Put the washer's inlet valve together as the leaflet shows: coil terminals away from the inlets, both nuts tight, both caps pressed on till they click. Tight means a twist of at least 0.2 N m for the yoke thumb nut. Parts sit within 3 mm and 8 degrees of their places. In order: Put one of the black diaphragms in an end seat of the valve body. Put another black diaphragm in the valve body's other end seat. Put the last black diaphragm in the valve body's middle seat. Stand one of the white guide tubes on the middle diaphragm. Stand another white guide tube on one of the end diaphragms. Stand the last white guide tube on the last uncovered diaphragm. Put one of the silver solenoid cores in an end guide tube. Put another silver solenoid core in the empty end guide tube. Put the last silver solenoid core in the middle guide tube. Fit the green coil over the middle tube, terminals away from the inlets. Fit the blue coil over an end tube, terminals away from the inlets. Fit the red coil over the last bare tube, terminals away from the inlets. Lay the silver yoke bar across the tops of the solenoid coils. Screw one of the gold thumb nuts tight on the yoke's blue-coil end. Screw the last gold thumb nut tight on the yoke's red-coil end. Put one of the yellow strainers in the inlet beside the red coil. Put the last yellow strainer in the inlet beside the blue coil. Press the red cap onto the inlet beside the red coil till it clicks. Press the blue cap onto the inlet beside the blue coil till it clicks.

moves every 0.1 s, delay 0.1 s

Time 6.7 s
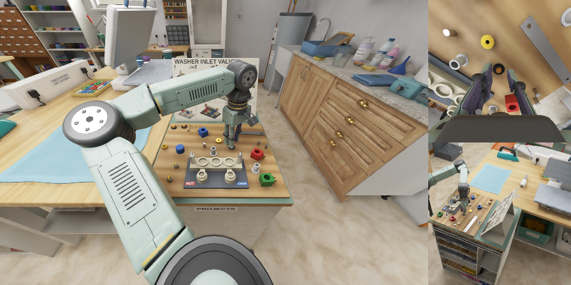C543 R515598358500600500576500565031e439549310 E500543

R499507499
R500508500
R500507500
R500505500
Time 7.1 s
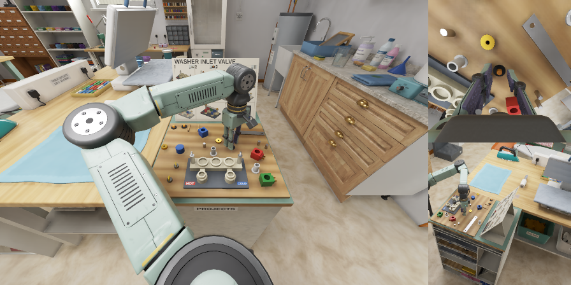C543 R515601357500600500576500564031e439550310 E500543

hold
hold
R500500500501499500469
hold
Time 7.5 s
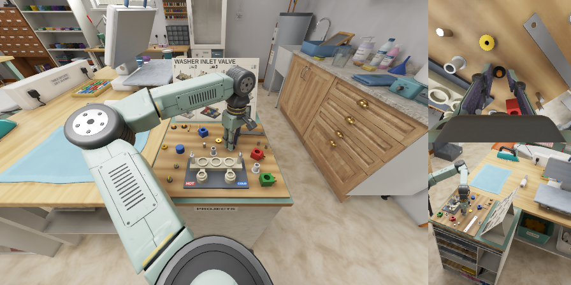C543 R515601357500600500576500565031e439551310 E500543

R500500500500500500500
hold
hold
hold
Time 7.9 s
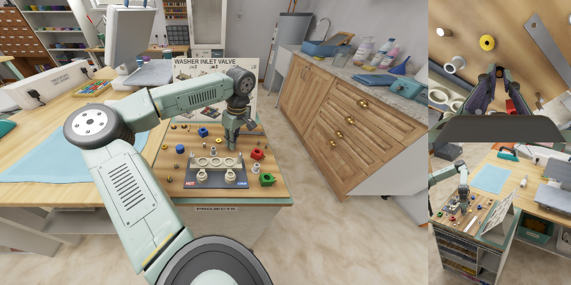C543 R515601357500600500576500565010e439551310 E500543

hold
hold
hold
hold
R500489497500497500500
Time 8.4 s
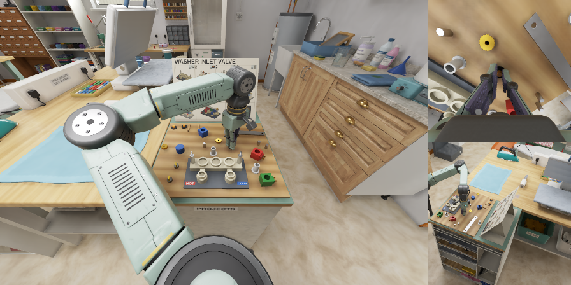C543 R515601357500600500576500565009e439551310 E500543

R499477492500493500500
R496467483500484500500
R494464474500475500500e493483482
R493466466500467500500e489486479
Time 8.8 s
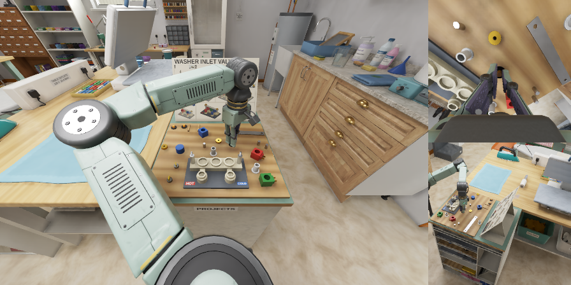C543 R514591352500600500564500577009e437544305 E500543

R492472461499463500500e488485475
R492488460499462500500e485494478
R492503463499465500500e484499479
R494516475499475499500e488503485
